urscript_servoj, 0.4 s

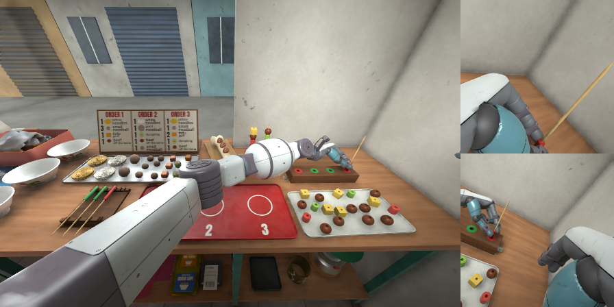R joints 33 87 20 108 82 -76 18, 633 -574 269, 0 0 -100, 100 0 0, 119, tips 21 -14 152, 30 130 154, 6 130 155. L joints 103 -3 -80 50 111 -23 28, 876 -414 81, -29 -85 -44, -95 32 0, 0, tips 22 -43 154, 24 -72 155, 9 -55 84. Torso joints 380. Base. Head 10 34. Camera 241 15 508, 82 14 -56, 17 -98 0
servoj([0.5834, 1.5115, 0.3412, 1.8884, 1.4377, -1.3335, 0.3064]) # right
rq_move(0) # right
set_thumb([0.021, -0.014, 0.152]) # right
set_index([0.030, 0.130, 0.154]) # right
set_middle([0.006, 0.130, 0.155]) # right
servoj([1.7996, -0.0596, -1.3956, 0.8691, 1.9339, -0.4089, 0.4973]) # left
rq_move(255) # left
set_thumb([0.022, -0.043, 0.154]) # left
set_index([0.024, -0.072, 0.155]) # left
set_middle([0.009, -0.055, 0.084]) # left
set_torso([0.380])
set_base([0.000, 0.000, 0.0000])
set_head([0.1736, 0.5924])

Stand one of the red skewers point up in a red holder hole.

servoj([1.7883, -0.0637, -1.3870, 0.8602, 1.9333, -0.4099, 0.4821]) # left
rq_move(254) # left
set_thumb([0.022, -0.045, 0.153]) # left
set_index([0.024, -0.070, 0.154]) # left
set_base([0.000, 0.000, -0.0001])
